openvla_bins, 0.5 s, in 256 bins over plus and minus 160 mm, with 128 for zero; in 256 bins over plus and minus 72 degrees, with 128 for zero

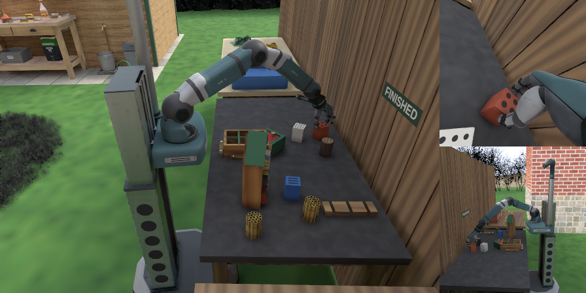R 504 -108 1409, 5 86 51, 88 -28 38, 50, tips 15 13 125, 21 79 126, 4 78 126. Base. Camera 1599, -3 -83 -55

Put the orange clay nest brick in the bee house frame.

128 128 128 130 131 130 90 128 138 127 127 124 127 128 127 127 128 128 128
